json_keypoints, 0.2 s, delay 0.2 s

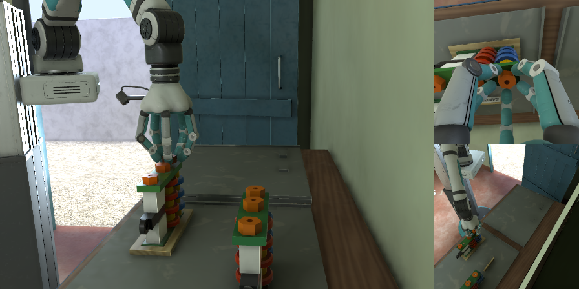R 315 -521 159, 0 0 -100, 99 12 0, 35, tips 0 -25 146, 24 -8 147, 15 21 147, -15 21 147, -24 -8 146. Base. Camera 213 -1340 358, 24 95 -22, 97 -25 -3
{"arm": {"points": [315.5, -520.8, 278.6, 288.0, -524.1, 158.6, 342.6, -517.3, 158.6], "thumb": [0.0, -25.4, 146.2], "index": [24.5, -8.0, 146.7], "middle": [14.6, 21.1, 146.8], "ring": [-15.0, 20.6, 147.1], "little": [-24.2, -7.9, 146.4]}, "base": [0.0, 0.0, 0.000]}

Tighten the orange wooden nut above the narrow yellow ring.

{"arm": {"points": [315.6, -520.5, 278.4, 299.7, -543.0, 158.4, 330.8, -497.4, 158.4], "thumb": [0.0, -24.7, 146.2], "index": [23.8, -7.3, 146.7], "middle": [14.6, 21.2, 146.7], "ring": [-15.0, 20.7, 147.1], "little": [-24.0, -7.3, 146.4]}, "base": [-0.1, 0.2, 0.000]}
